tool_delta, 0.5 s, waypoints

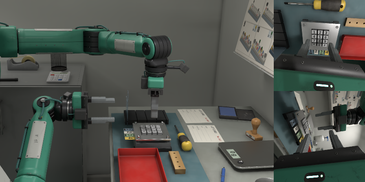R -71 433 1123, 100 0 10, 0 -100 0, 55. L 69 435 1135, 0 100 2, -3 2 -100, 52. Base. Camera 559, 1 31 95, 100 -3 0

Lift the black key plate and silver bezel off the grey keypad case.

R500500500500500500501 L493502497500500487500
